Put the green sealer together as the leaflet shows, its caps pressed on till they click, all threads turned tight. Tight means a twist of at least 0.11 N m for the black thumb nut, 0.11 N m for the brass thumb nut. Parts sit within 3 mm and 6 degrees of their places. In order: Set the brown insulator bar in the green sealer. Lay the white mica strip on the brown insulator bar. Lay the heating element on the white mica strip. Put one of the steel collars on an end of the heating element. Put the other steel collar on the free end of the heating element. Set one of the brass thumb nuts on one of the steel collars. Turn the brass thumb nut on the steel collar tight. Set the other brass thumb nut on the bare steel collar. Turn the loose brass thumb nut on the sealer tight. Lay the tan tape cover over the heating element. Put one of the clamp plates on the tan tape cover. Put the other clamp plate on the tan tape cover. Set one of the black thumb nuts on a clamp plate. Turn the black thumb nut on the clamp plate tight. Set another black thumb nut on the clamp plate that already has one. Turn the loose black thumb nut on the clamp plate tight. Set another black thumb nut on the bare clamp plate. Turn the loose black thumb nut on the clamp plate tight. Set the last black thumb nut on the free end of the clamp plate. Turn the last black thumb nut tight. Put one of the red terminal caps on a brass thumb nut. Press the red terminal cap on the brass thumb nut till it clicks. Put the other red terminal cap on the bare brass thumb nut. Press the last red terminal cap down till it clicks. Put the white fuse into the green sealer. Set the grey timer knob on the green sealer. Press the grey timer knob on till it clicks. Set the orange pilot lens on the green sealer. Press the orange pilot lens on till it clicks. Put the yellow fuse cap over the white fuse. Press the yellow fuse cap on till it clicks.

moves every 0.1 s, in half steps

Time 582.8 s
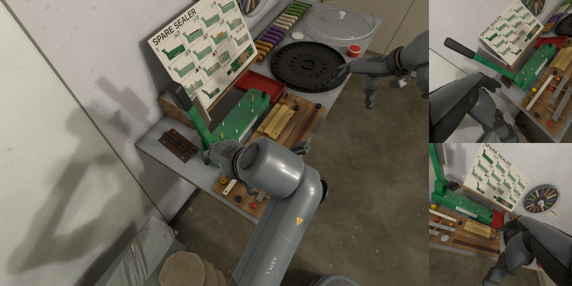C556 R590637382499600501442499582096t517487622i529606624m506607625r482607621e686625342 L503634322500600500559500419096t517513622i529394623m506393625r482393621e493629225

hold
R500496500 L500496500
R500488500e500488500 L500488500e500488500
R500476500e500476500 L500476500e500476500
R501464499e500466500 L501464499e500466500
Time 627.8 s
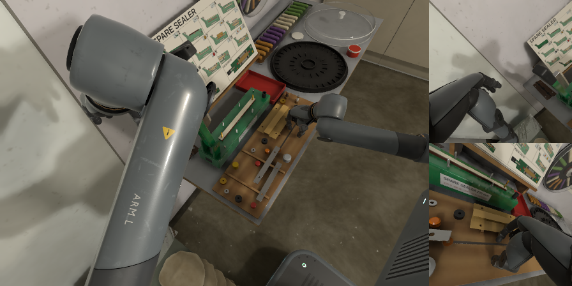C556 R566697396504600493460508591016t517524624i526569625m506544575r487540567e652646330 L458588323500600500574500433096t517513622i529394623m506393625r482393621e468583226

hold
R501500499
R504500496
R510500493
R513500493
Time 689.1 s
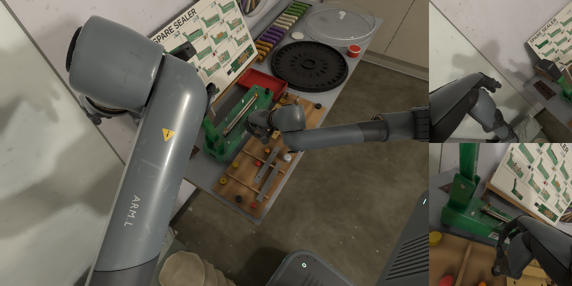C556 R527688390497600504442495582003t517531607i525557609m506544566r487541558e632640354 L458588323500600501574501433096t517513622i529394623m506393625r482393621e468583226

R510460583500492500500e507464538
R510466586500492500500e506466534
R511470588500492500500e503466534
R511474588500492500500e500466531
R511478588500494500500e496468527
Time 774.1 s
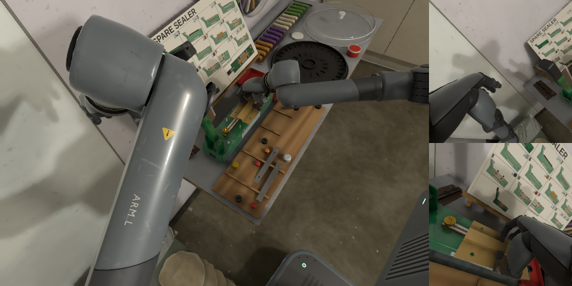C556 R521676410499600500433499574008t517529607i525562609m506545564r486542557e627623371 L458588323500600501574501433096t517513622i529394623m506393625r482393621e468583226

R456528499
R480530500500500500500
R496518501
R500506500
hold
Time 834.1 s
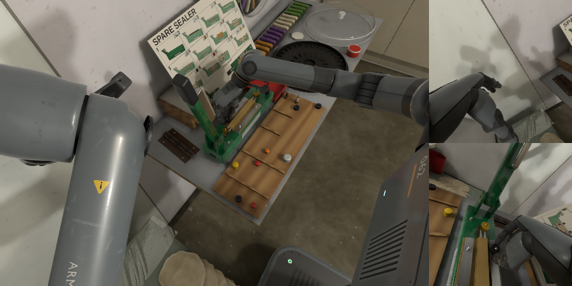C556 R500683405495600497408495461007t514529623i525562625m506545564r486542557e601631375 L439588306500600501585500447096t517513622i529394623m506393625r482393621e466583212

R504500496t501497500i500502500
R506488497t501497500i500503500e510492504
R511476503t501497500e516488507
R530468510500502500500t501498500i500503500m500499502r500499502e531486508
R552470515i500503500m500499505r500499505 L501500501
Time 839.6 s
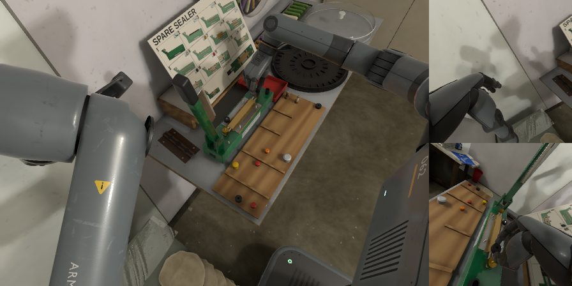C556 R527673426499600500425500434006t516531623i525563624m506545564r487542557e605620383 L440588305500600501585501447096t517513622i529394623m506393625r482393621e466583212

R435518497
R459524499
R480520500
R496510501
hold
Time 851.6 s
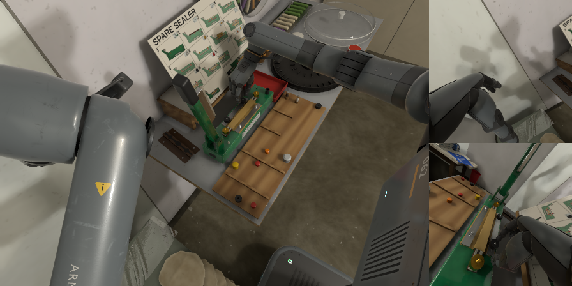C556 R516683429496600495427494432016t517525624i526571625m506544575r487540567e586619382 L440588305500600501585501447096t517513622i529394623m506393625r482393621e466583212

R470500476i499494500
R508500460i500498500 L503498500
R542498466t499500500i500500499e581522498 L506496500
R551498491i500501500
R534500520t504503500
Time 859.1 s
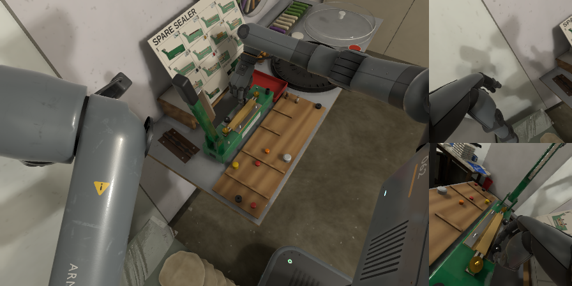C556 R517683425498600495437494422006t515530623i525562624m506544565r487541558e582618382 L440588305500600501585500447096t517513622i529394623m506393625r482393621e466583212

R500502500500534500500t504509498i499492497e558520501
R500502500500532500500t504508498i499493498m500501498r500501499
R501502499500520500500
Rt505511497i499491497r500501499 L499500501
R501502499t505512497i499489497
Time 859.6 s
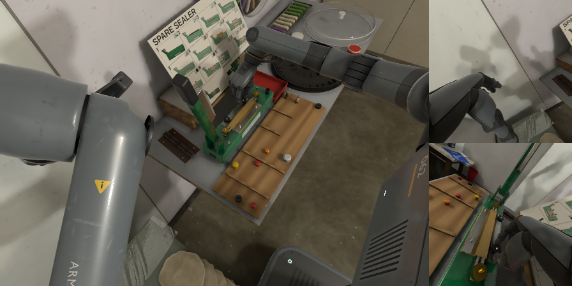C556 R517683426497600496424495435007t515530623i525562624m506545563r486542556e592622382 L440588306500600501585500447096t517513622i529394623m506393625r482393621e466584212

Rt505513496i499489496 L500500500
Rt505514496i499488496
Rt506513497
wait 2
Rt503507498i500494498
Rt500500499i500501500
Rt500499500
R501500499500498500500t500498500i500501500
R500500500500486500500t501498500i500502500
R500500500500472500500t501497500i500503500
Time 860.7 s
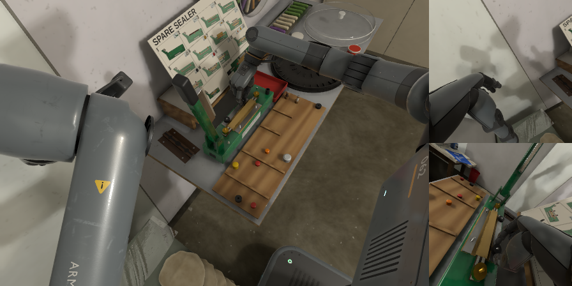C556 R517683425497600495427495432010t514528623i525565625m506545563r486543556e591621382 L440588306500600501585501447096t517513622i529394623m506393625r482393621e466584212

R500500500500466500500
R497500500500468500500t502501501i500498500m500499512r500498511 L499500499
R497500500500482500500t502508499i499493498m500499511r500498510
R499500499500494500500t504526492i498475491m500499507r500499506
Rt506541480i497462478m500500498r500501498
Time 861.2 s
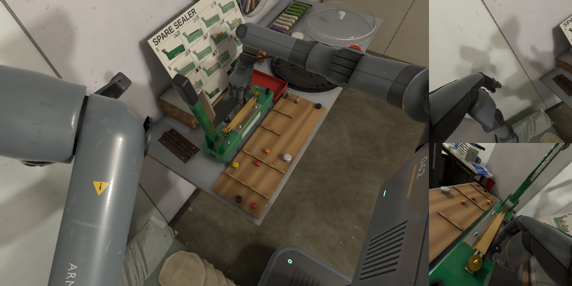C556 R517683425498600495443494418007t516530623i525563624m506544573r487541565e581617382 L439588305500600501585500447096t517513622i529394623m506393625r482393621e466584212

Rt507541479i497463478r500500497
Rt508537482i497466481m500500497r500500497 L500500500
R499498501500502500500t509532486i498470484m500500497r500500497
R500502500500516500500t509526490i498474488m500500497
R503508500500530500500t506514495i499484493m500500497r500500497
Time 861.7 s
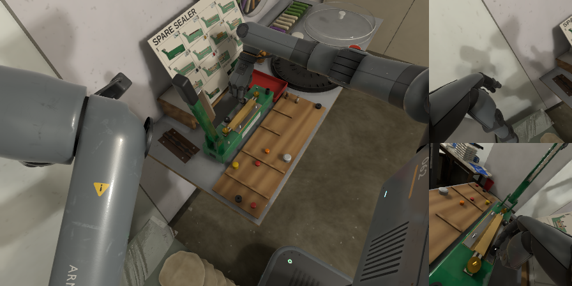C556 R517682425497600495439494421000t512539620i524556622m506544568r487541560e583618382 L439588305500600501585501447096t517513622i529394623m506393625r482393621e466584212

R501510501500536500500t506507498i499491497m500500497r500501497
R503510503499538499500t506503500i500496499m500500497
R504510501499540499500t506499501i500500499r500501498
R507510501499540499500t506497502i500503501m500501498r500501499
R508512500499540499500t505495502i500505502m500501500 L500500503
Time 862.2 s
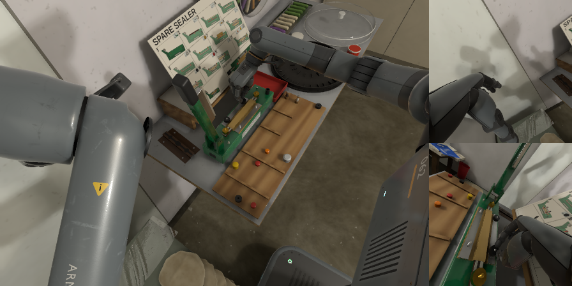C556 R517682426496600496416494446000t512538621i524555622m506544564r486542557e597624381 L439588305500600501585500447096t517513622i529394623m506393625r482393621e466584212

R508512497499536499500t505494502i501506502m500500501r500500501
R508512497499524499500t505494502i501507502m500500503r500499503
Rt504495502i500504502m500499504r500499504
Ri500501501m500500504r500499504
Rt504491503i500502501m500500506r500499506
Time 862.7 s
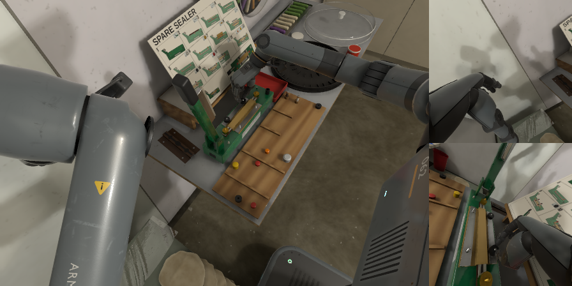C556 R517681426495600497408494462000t514537621i525561624m506544568r487542560e604626379 L440588305500600501585501447096t517513622i529394623m506393625r482393621e466584212

R504514496t504490503m500500506r500499506
Rt505488503m500500506r500499505
R504514496t506488503 L500500500
Rt506487503 L501500501
R507516496t506484503i500503500
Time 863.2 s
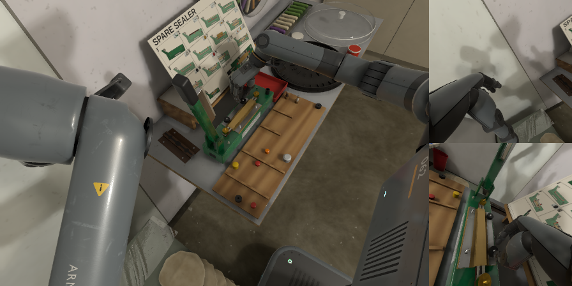C556 R517681426495600498408494462003t516534622i525563625m506544575r487540567e604626379 L440588305500600501585501447096t517513622i529394623m506393625r482393621e466584212

Rt506479502i501507500
Rt504479501
Rt501489500
Rt500492500
Rt500495500
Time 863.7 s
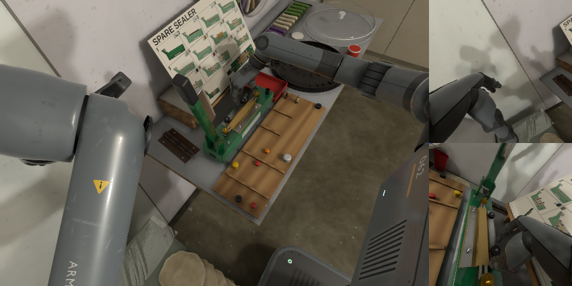C556 R517683426496600497408495462022t519518624i526570625m506544575r487540567e603626379 L439588306500600501585500447096t517513622i529394623m506393625r482393621e466584212

Rt499502500i500499500
Rt499509499i499494499m500500499r500500499
Rt501521496i499483495m500500497r500500497
Rt503531490i498473489
Rt502527491i498479491m500500497r500500497
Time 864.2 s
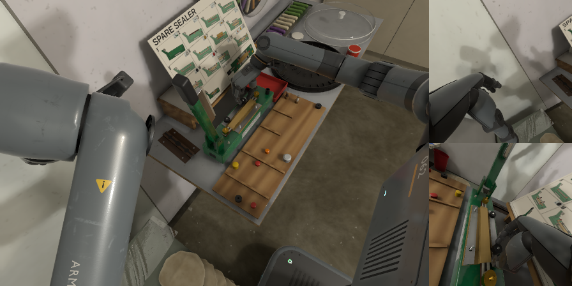C556 R518683426496600497408495462013t516524623i525563623m506544573r487540564e604626379 L440588306500600501585501447096t517513622i529394623m506393625r482393621e466584212

R496500499t500501500i500506502m500500502r500500502 L497500497
Ri501508502r500500503
Ri501509502
Rt501501500i500504500
Rt501502500i500499500
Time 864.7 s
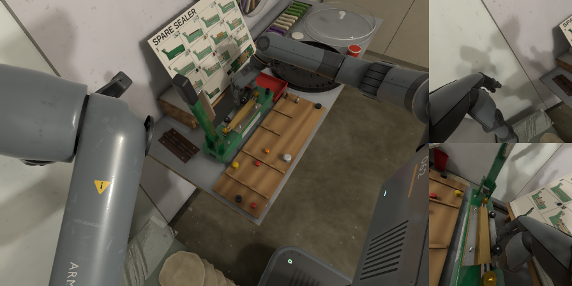C556 R518683426496600497408495462019t517522624i526571625m506544575r487540567e604626379 L440588305500600501585501447096t517513622i529394623m506393625r482393621e466584212

Rt501503500
hold
Rt501504500
Rt501505500
Rt501505499
Rt501506499
hold
R499500499501498501500t501506499
R499500499501484501500t501507499
R497500500499468501500
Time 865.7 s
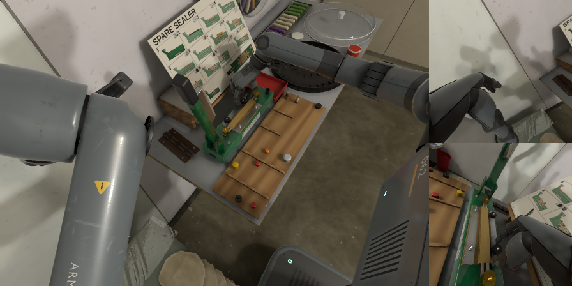C556 R518683426496600497410495457017t517523624i525569625m506544575r487540567e603626379 L440588305500600501585501447096t517513622i529394623m506393625r482393621e466584212

R494498500499462501500
R494498500500462500500
R494498500500462500500t500506498
R497498500500462500500
R497498500500462500500
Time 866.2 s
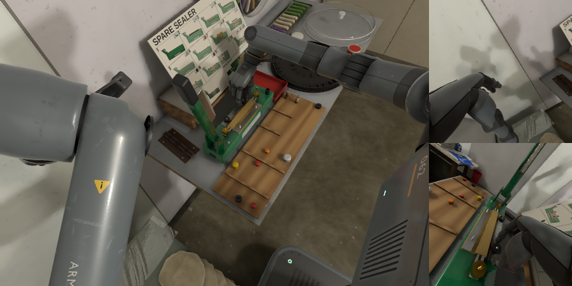C556 R517683426497600495430494429013t518526623i525569625m506544575r487540567e588620382 L440588305500600501585501447096t517513622i529394623m506393625r482393621e466584212

R497498500500464500500t499501500i499496500
R501498501500478500500t500501500i500494499 L501500501
Rt501517496i498479493m500500498r500500498
Rt504534486i497466482m500500497r500500497
R504500501500500500500t505537482i497462478
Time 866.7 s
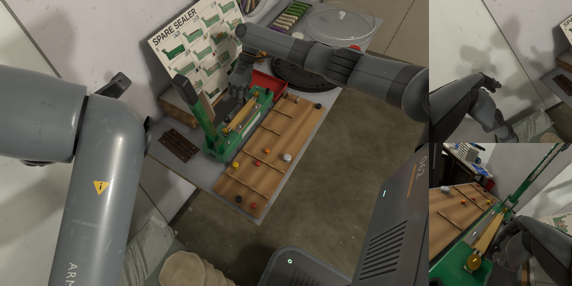C556 R517683425497600495443494418005t516532622i525563624m506544573r487540565e580616382 L439588305500600501585500447096t517513622i529394623m506393625r482393621e466584212

Rt505533485i497466481m500500497r500500497 L501500501
R507506501500502497500t506524489i498473485m500500497r500500497
R506506503500516497500t505519492i498478489m500500497
R506508503500530500500t505511495i499484493m500500497r500500497
R506508503500536500500t504504499i499491497m500500497
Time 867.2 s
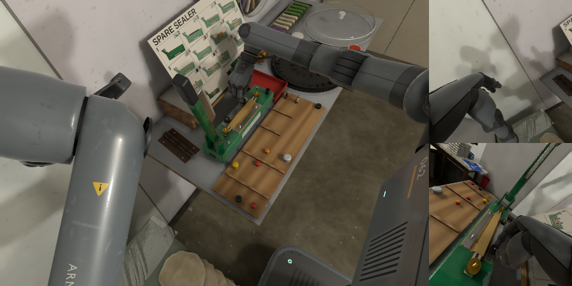C556 R517682425496600495434494425000t513540620i524557622m506544569r487540561e586619382 L439588305500600501585500447096t517513622i529394623m506393625r482393621e466584212

R506508503500538500500t505500500i500495498m500500497r500500497
R506508503500540500500t505497502i500499500m500500497r500501497e561520496
R507508501499540499500t504495502i500502501m500500497
R506510500499538499500t504494502i500503501r500502499
R506510500500536500500t503493502i500504501m500500501r500501501
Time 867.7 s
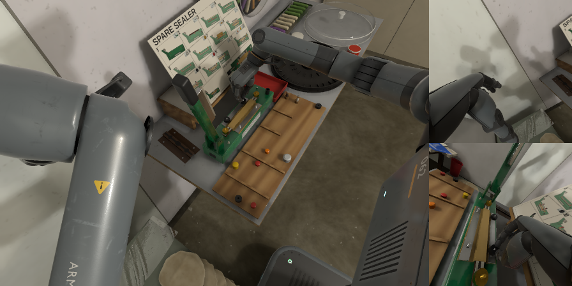C556 R517682426495600497412494452000t513538621i524556623m506544564r487541557e600624380 L440588306500600501585500447096t517513622i529394623m506393625r482393621e466584212

R503510497500522500500t503492502i500505501m500500503r500500502 L499500499
R503512497499508499500t502495502i500502501m500500504r500499503 L499500499
Rt503498501i500499500
R503512497t503502501i499494499m500500501r500500501
Rt502492503i500503501m500500507r500499506
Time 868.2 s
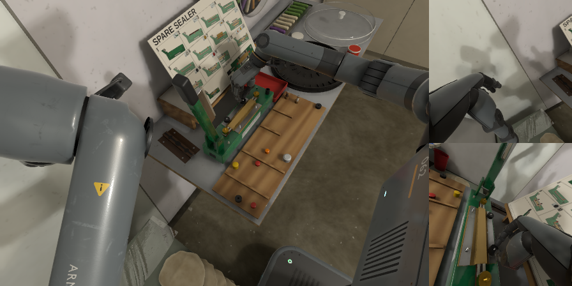C556 R517681427495600498408494461000t515537621i525558623m506544568r487541560e603625380 L440588305500600501585501447096t517513622i529394623m506393625r482393621e466584212

Rt503490503i500505502
Rt504489503i501507502r500499505
Rt504488503i500503501r500500502
Rt504487503r500500501
Rt504487503i500499500
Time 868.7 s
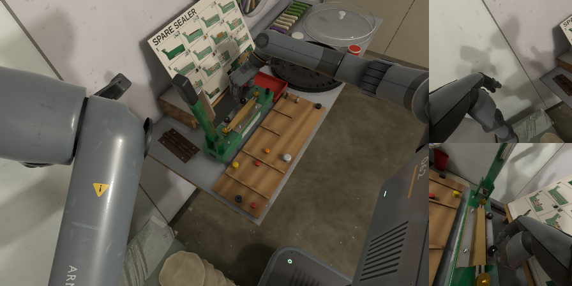C556 R516681426495600498408494461003t516534622i525564625m506544575r487540566e603625380 L439588305500600501585500447096t517513622i529394623m506393625r482393621e466584212

R510514499t504487503 L501500504
Rt504487503
R499500501500500500500t504487503 L501500501
R492488503t500500499
Rt498506499
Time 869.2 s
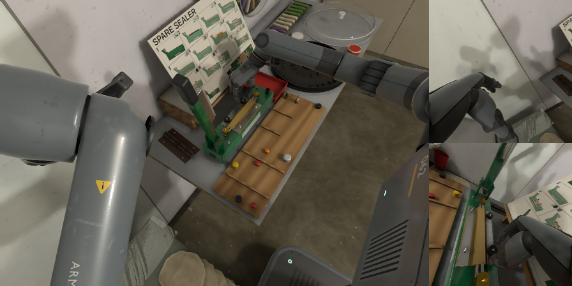C556 R517681427495600498408494461016t520521626i525563625m506544575r487540566e603625380 L440588306500600501585501447096t517513622i529394623m506393625r482393621e466584212

Rt497508498
Rt498506499
R499500499t499501499i500502500
Rt500494500i501507500 L500500500
Rt500494500
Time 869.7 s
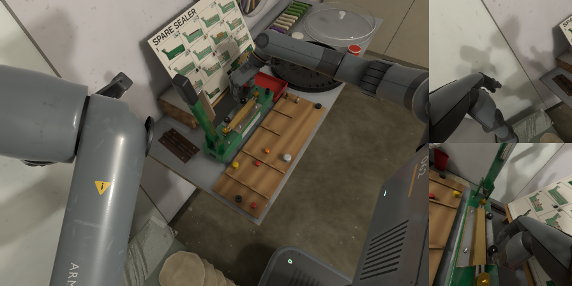C556 R516681426495600498408494461011t517527624i525565625m506544575r487540566e603625380 L440588305500600501585501447096t517513622i529394623m506393625r482393621e466584212

Rt500495500
R500500500
hold
Rt500502500i500499500
R504506499
R508512497499500499500
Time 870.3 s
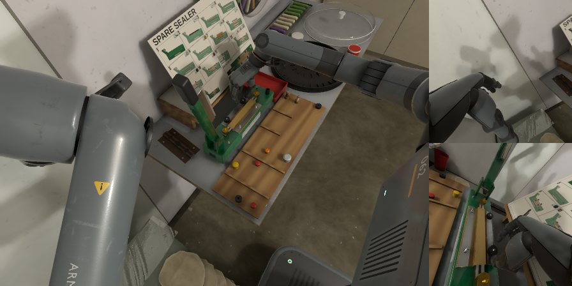C556 R517682426495600498408494461016t517524624i526569625m506544575r487540566e603625379 L439588305500600501585500447096t517513622i529394623m506393625r482393621e466584212

R507508496
R503502497
R503502500
hold
Rt500499500
L501500501
hold
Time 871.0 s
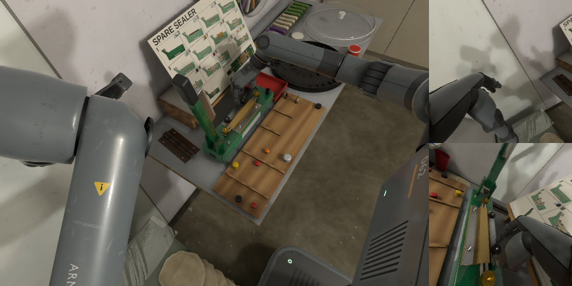C556 R518683426495600497408495461015t517525623i525569625m506544575r487540566e604625379 L440588305500600501585500447096t517513622i529394623m506393625r482393621e466584212

R500500500t500498500
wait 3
Rt500499500
R500500500500498500500
R500500500500486500500
R499500501500472500500
R499500501500464500500t500501500
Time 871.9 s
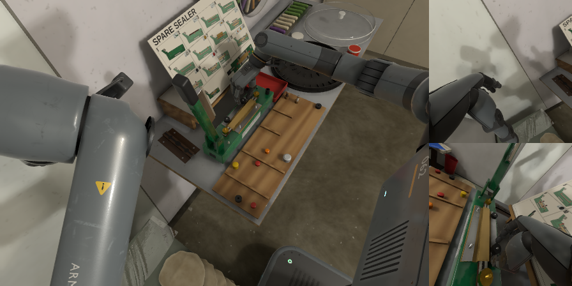C556 R518683426495600497413495451017t517523623i525569625m506544575r487540566e600624380 L440588305500600501585501447096t517513622i529394623m506393625r482393621e466584212

R497500500499462499500 L499500499
R497500500499462499500
R497498500500464500500
R500498500500464500500
R501500501500464500500t500502500i500496500 L500500500
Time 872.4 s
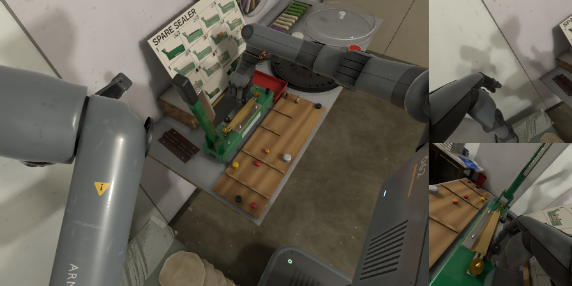C556 R517683426497600495435494424016t517524623i525569625m506544575r487540566e585618382 L440588305500600501585501447096t517513622i529394623m506393625r482393621e466584212

R499500501500478500500t500504500i500494500
R499498501501492499500t500504500
R503500500t500504500i500499499
Rt500504499i499492498
Rt501512496i499484494m500500497r500500498
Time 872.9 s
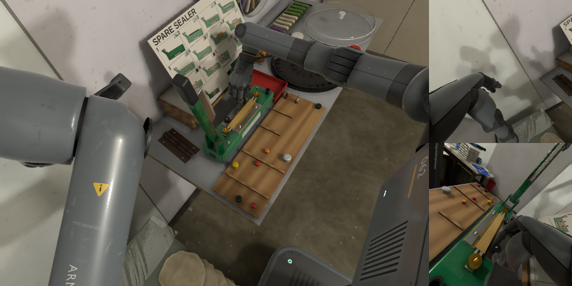C556 R517683426498600495444494418009t517529623i525566625m506544575r487540566e579616382 L439588305500600501585501447096t517513622i529394623m506393625r482393621e466584212

R501500501500502500500t502519493i498475490r500500497
R501500501500516500500t503521492i498473488m500500497
R503498503500530500500t503521492i498473488m500500497r500500497
R504498501500536500500t504521492m500500497r500500497 L504498501
R504500501499538501500t505520493i498476490m500500497
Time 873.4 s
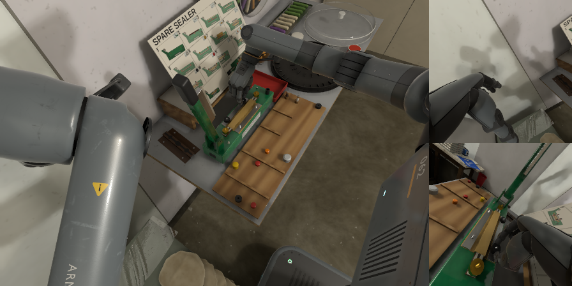C556 R517683426497600495430495429004t514533622i525562624m506544570r487540562e588620382 L439588305500600501585500447096t517513622i529394623m506393625r482393621e466584212

R504500501499540501500t506517494i498478491m500500497r500500497
R503500503500540500500t507514495i498480492m500500497
R503500500500538500500t508511497i499484494m500500497r500501497
R503500500500536500500t508509498i499486495m500500497
R503500500499524501500t508508498i499488496r500501498e533504496
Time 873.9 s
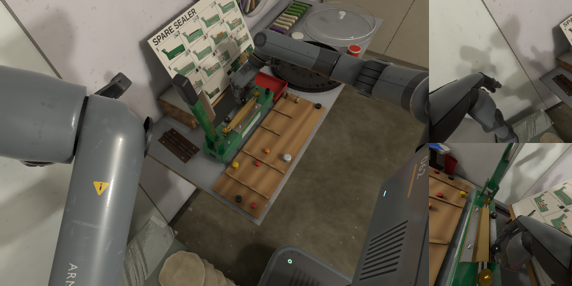C556 R517683426496600496410495458005t513532622i525561624m506544565r487541558e601625379 L439588305500600501585500447096t517513622i529394623m506393625r482393621e466584212

Rt508508498i499489496m500501498r500501499
R501500501500504500500i499490497r500501499
Rt507509498i499489496r500501499 L499500499
R500500500t507510498i499487496r500501499
Rt507511497
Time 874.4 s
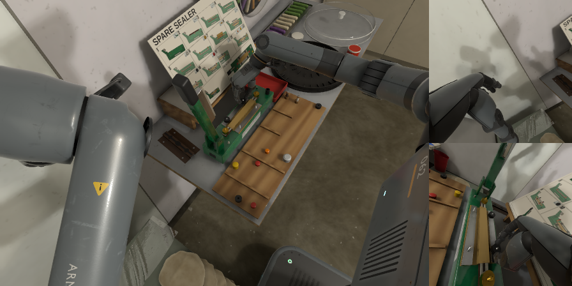C556 R518683426495600496408494462006t515531622i525562624m506545563r486542557e603625380 L439588305500600501585500447096t517513622i529394623m506393625r482393621e466584212

hold
Rt507509498i499488496
Rt505507499i499491497
Rt502503500i500497499
Rt499500500i500501500
Rt500499500
R501502501500498500500t500498500i500502500
R500500500500486500500t501497500i500502500
R499500501500472500500t500496500i500503500
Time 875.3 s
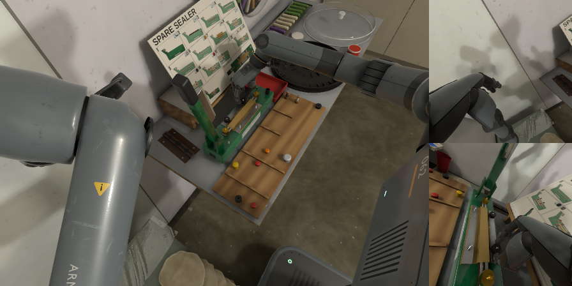C556 R518683426496600496410494458010t514529623i525565625m506545563r486543556e602624380 L440588305500600501585501447096t517513622i529394623m506393625r482393621e466584212

R497500500500464500500
R497500500500462500500t500497500
R499500501500462500500
R500500500500462500500
R500500500500462500500m500500501r500500501
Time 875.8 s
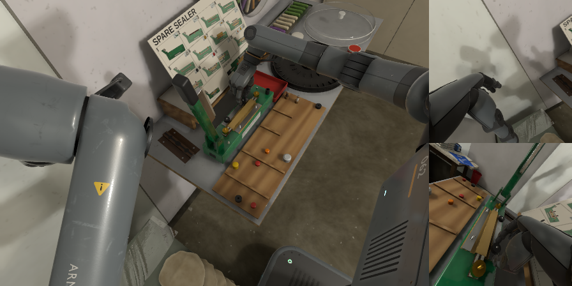C556 R517683426497600495430494429014t515525623i525567625m506545563r486543556e588619382 L439588305500600501585501447096t517513622i529394623m506393625r482393621e466584212

R499498501500464500500t502500501i500498500m500499512r500497511
R497498500501478499500t502503501i500499500
R500498500501492499500t502504501m500499509
Rt501501500i500498500 L503500500
Rt501509498i499489497m500500499r500501499
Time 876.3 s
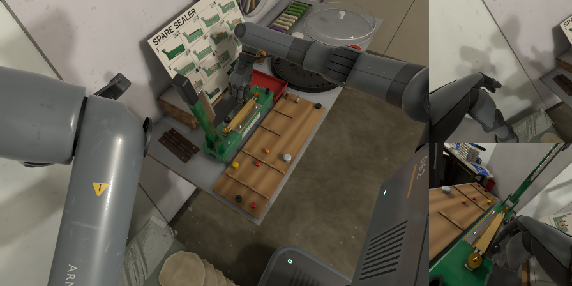C556 R517683426498600495444494418013t516526624i525567625m506544575r487540567e579615382 L439588305500600501585500447096t517513622i529394623m506393625r482393621e466584212

Rt502521493i498477492m500500497r500500497
Rt504531488i498468485
Rt503524490i497472487m500500497r500500497
Rt504523491m500500497r500500497 L501498501
Rt505521492i498474488m500500497r500500497
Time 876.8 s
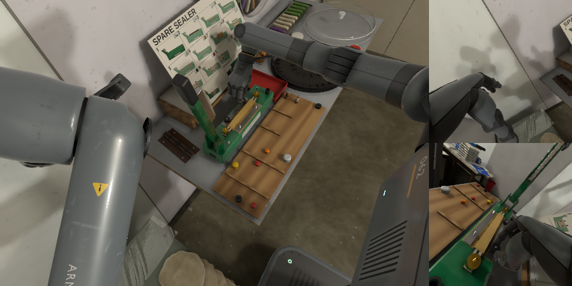C556 R517683426498600494444494418003t515534621i525563624m506544571r487540563e578615382 L439588305500600501585500447096t517513622i529394623m506393625r482393621e466584212

Rt505518494i498476490m500500497r500500497
Rt504516495i498478491m500500497r500500497
Rt504513496i498481493m500500497
R506500503500502500500t504508498i499486495m500500497r500501497
R506500503500514500500t504506498i499488496m500500497
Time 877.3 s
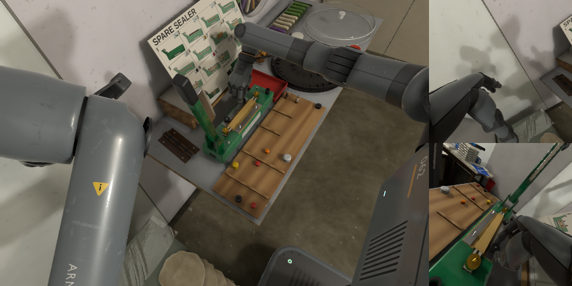C556 R517683426498600495443494418004t516533622i525563625m506544566r487540559e579616382 L439588305500600501585500447096t517513622i529394623m506393625r482393621e466584212

R506500503500526500500t503505499i499489497
R506502500500532500500m500501498r500501499
R506500500500532500500t504509498i499486495r500502499
R506500500500522500500
Rt506508498i499488496
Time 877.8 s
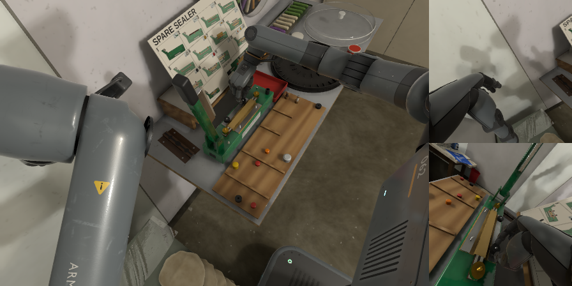C556 R517683426497600496425494434004t514533622i525562625m506545563r486543556e591621382 L440588305500600501585500447096t517513622i529394623m506393625r482393621e466584212

Rt506507498i499489496
Rt506506499i499490497
hold
hold
R506502500499516499500t507506499i499490497
R506502500499530499500t507505499i499491497
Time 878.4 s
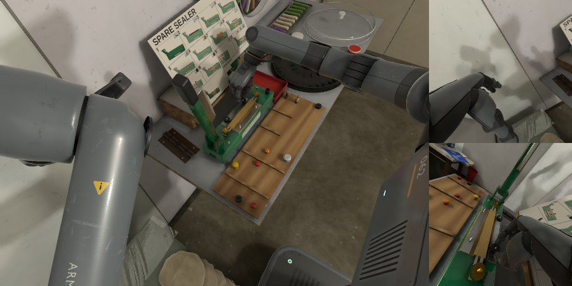C556 R517683426497600496422495438005t514532622i525562625m506545563r486543556e593622382 L439588305500600501585500447096t517513622i529394623m506393625r482393621e466584212

R506502500499532501500t507504499i499493497
R507502499499528501500t507503500i499494498
R506502497500526500500
R506502497500524500500t507507498i499490497e535506496
R503502500500516500500t505511497i499488496
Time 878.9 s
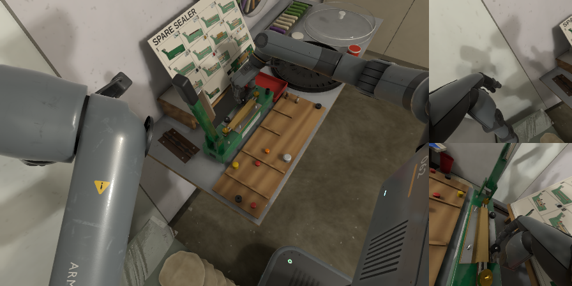C556 R518683426495600496409494459007t518530623i525563625m506545563r486543556e603625380 L440588305500600501585500447096t517513622i529394623m506393625r482393621e466584212

R500502500t503511497
L500500500
Rt503512497i499488496
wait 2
Rt504511497
Rt502505499i500494499
Rt500499500i500501500
hold
R500500500t500498500i500502500
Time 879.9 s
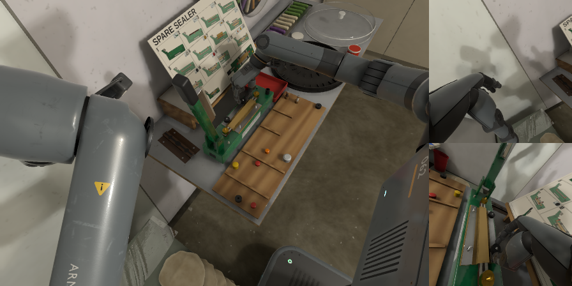C556 R518683426495600496408494462009t516529623i525564625m506545563r486543556e604625380 L440588305500600501585501447096t517513622i529394623m506393625r482393621e466584212

R501486499t500498500i500502500
R508468500t501500500i500500499
R528452500500498500500t500497500i500503500m500500502r500499502
R555446498500496500500t500497500m500499506r500499505
R589464498500492500500i500503501m500498507r500499505
